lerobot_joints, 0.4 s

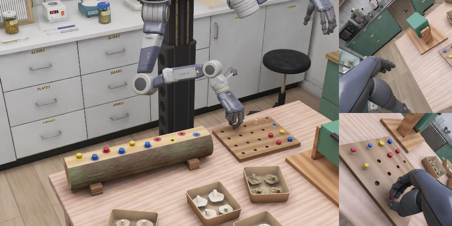R joints 39 27 -76 102 10 -75 29, 473 -62 903, 0 0 -100, 97 26 0, 9, tips 15 34 124, 24 59 125, 6 58 126, -10 40 66, -21 39 60. L joints -29 104 62 104 -74 -104 -71, 458 320 1237, 0 0 -100, -100 0 0, 96, tips 15 12 123, 21 -106 124, 4 -106 125, -13 -107 122, -28 -104 102. Torso joints 654. Base. Camera 1801 -1053 1915, -76 40 -51, 47 88 -1
{"right_j1.pos": 39.0, "right_j2.pos": 27.1, "right_j3.pos": -76.1, "right_j4.pos": 102.5, "right_j5.pos": 9.8, "right_j6.pos": -75.0, "right_j7.pos": 29.1, "right_grip.pos": 9, "right_thumb_x.pos": 15.3, "right_thumb_y.pos": 34.5, "right_thumb_z.pos": 124.4, "right_index_x.pos": 23.6, "right_index_y.pos": 59.3, "right_index_z.pos": 125.1, "right_middle_x.pos": 6.3, "right_middle_y.pos": 57.8, "right_middle_z.pos": 125.6, "right_ring_x.pos": -9.5, "right_ring_y.pos": 40.3, "right_ring_z.pos": 65.6, "right_little_x.pos": -21.2, "right_little_y.pos": 38.9, "right_little_z.pos": 59.8, "left_j1.pos": -28.7, "left_j2.pos": 104.0, "left_j3.pos": 62.1, "left_j4.pos": 104.4, "left_j5.pos": -74.0, "left_j6.pos": -103.9, "left_j7.pos": -71.4, "left_grip.pos": 100, "left_thumb_x.pos": 15.1, "left_thumb_y.pos": 12.0, "left_thumb_z.pos": 123.1, "left_index_x.pos": 21.1, "left_index_y.pos": -105.6, "left_index_z.pos": 124.2, "left_middle_x.pos": 4.0, "left_middle_y.pos": -106.2, "left_middle_z.pos": 125.3, "left_ring_x.pos": -12.5, "left_ring_y.pos": -106.9, "left_ring_z.pos": 121.5, "left_little_x.pos": -28.1, "left_little_y.pos": -104.4, "left_little_z.pos": 102.2, "t1.pos": 654.0, "forward.pos": 0.0, "left.pos": 0.0, "turn_left.pos": 0.0}

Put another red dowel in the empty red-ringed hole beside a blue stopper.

{"right_j1.pos": 39.9, "right_j2.pos": 26.0, "right_j3.pos": -76.8, "right_j4.pos": 101.7, "right_j5.pos": 8.9, "right_j6.pos": -73.7, "right_j7.pos": 28.5, "right_grip.pos": 0, "right_thumb_x.pos": 15.3, "right_thumb_y.pos": 41.0, "right_thumb_z.pos": 122.7, "right_index_x.pos": 22.9, "right_index_y.pos": 56.1, "right_index_z.pos": 124.5, "right_middle_x.pos": 6.3, "right_middle_y.pos": 53.9, "right_middle_z.pos": 123.9, "right_ring_x.pos": -9.6, "right_ring_y.pos": 40.3, "right_ring_z.pos": 65.8, "right_little_x.pos": -21.2, "right_little_y.pos": 39.0, "right_little_z.pos": 59.5, "left_j1.pos": -28.7, "left_j2.pos": 104.0, "left_j3.pos": 62.1, "left_j4.pos": 104.4, "left_j5.pos": -74.0, "left_j6.pos": -103.9, "left_j7.pos": -71.4, "left_grip.pos": 100, "left_thumb_x.pos": 15.1, "left_thumb_y.pos": 12.0, "left_thumb_z.pos": 123.1, "left_index_x.pos": 21.1, "left_index_y.pos": -105.6, "left_index_z.pos": 124.2, "left_middle_x.pos": 4.0, "left_middle_y.pos": -106.2, "left_middle_z.pos": 125.3, "left_ring_x.pos": -12.5, "left_ring_y.pos": -106.9, "left_ring_z.pos": 121.5, "left_little_x.pos": -28.1, "left_little_y.pos": -104.4, "left_little_z.pos": 102.2, "t1.pos": 654.0, "forward.pos": 0.0, "left.pos": 0.0, "turn_left.pos": 0.0}
